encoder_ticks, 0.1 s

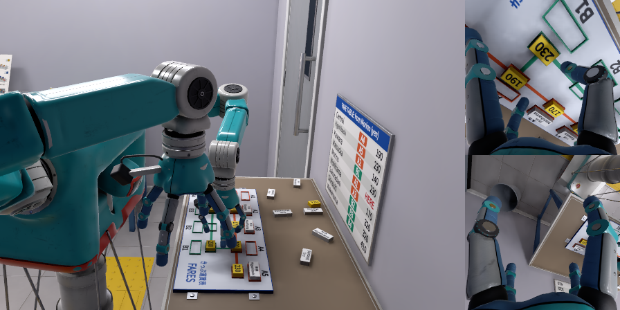R joints 123 92 -94 119 -59 95 153, 368 -331 1118, 0 0 -100, 22 98 0, 126, tips 0 -73 123, 72 0 123, 0 72 123, -72 0 123. L joints 90 41 -87 117 -93 76 -77, 376 89 873, 1 -1 -100, -99 -15 0, 66, tips 0 40 123, 91 0 113, 0 -39 123, -96 0 108. Torso joints 407. Base. Camera 480 -838 1435, -8 93 -35, 99 10 3
3453,3091,979,3402,1380,3127,3794,126,0,-73,123,72,0,123,0,72,123,-72,0,123,3071,2513,1063,3378,990,2910,1167,66,0,40,123,91,0,113,0,-39,123,-96,0,108,407,0,0,2048

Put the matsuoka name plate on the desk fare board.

3458,3091,982,3398,1384,3134,3793,126,0,-73,123,72,0,123,0,72,123,-72,0,123,3072,2593,1049,3348,1017,2892,1071,72,0,43,123,95,0,110,0,-42,123,-96,0,108,403,0,0,2048
